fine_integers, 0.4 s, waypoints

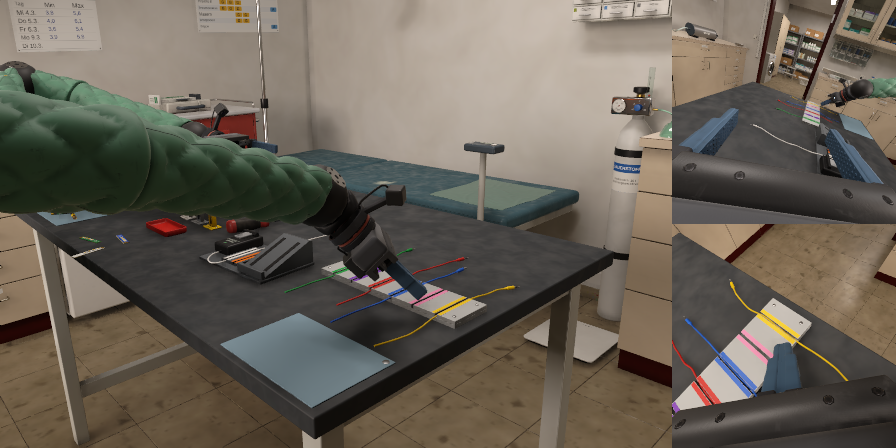R 954 144 45, 69 11 -72, 17 -99 1, 0. L 575 623 172, 89 -44 -7, -44 -90 5, 110. Camera 959 -648 391, -15 94 -29, 99 15 -3
95367,14370,4472,-28532,-2518,-11527,0,57487,62292,17177,20337,-4188,18716,11000

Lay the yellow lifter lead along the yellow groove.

91964,17602,4754,-29782,4192,-12678,26,57472,62285,17199,20337,-4200,18733,11000
